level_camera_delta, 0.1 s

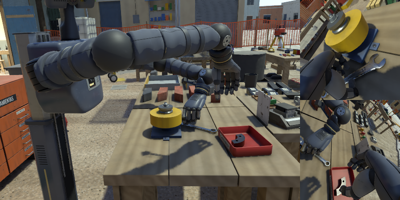R 232 225 789, 1 100 2, 53 -2 85, 52, tips 15 13 124, 21 80 125, 4 80 125, -13 81 122, -27 83 110. L 154 403 953, -4 100 -4, 64 5 77, 16, tips 18 -25 106, 17 -69 107, 6 -43 74, -10 -40 66, -21 -39 59. Base. Camera 415, -1 29 96, 100 5 0

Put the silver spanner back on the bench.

R500500500500500500499t500500500i500500500m500500500r500500500l500499500 L500511500500500500499t500500500i500500500m500500500r500500500l500500500 B500500500
